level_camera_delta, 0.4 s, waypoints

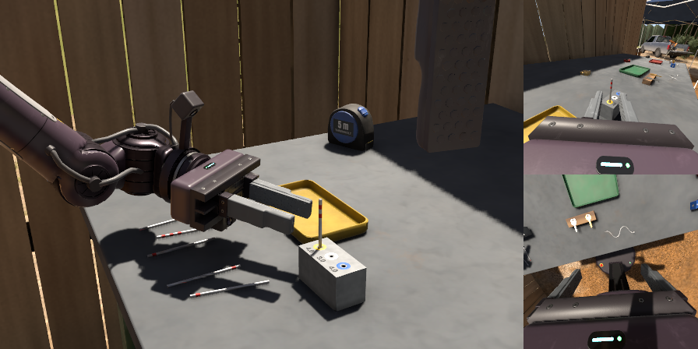R 77 71 154, 0 100 0, 23 0 -97, 110. L 22 311 613, 85 11 -51, -52 0 -86, 30. Camera 382, -1 40 92, 100 3 0

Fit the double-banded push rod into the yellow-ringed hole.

R500500500500500500500 L470450517500500501500
